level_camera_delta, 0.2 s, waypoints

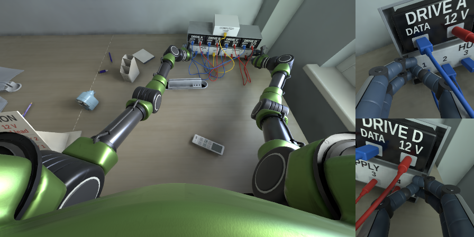R 510 508 766, 4 25 97, 94 -33 5, 0, tips 0 -1 144, 12 5 145, -12 6 146. L 76 508 828, 23 25 94, 89 33 -30, 0, tips 0 0 143, 12 -5 145, -12 -2 147. Base. Head 0 62. Camera 1325, 0 88 47, 100 0 0

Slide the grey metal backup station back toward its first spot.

R500500500500500500500t500501499i500498499m500497498 L500500500500500500500t500498499i500502499m500505498 B500500500 E500500
